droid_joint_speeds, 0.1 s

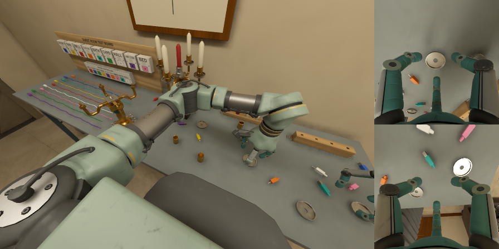R joints 104 72 -98 120 -121 112 -43, 390 -370 93, 0 1 -100, -58 -81 0, 67, tips 0 -42 146, 36 20 147, -36 21 147. L joints 84 1 -83 92 -137 121 97, 436 -85 51, 0 1 -100, 67 74 1, 67, tips 0 42 147, 36 -21 147, -36 -21 147. Torso joints 325. Base. Camera 97 31 500, 61 30 -73, 44 -90 0

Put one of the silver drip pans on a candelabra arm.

[-0.23, 0.16, -0.09, -0.45, -0.03, -0.32, -0.45, 0.53, 0.000, 0.000, 0.000, 0.000, 0.000, 0.000, 0.000, 0.000, 0.000, -0.01, -0.01, -0.01, -0.02, 0.00, -0.01, 0.00, 0.52, 0.000, 0.000, 0.000, 0.000, 0.000, 0.000, 0.000, 0.000, 0.000, 0.000, 0.000, 0.000, 0.00]
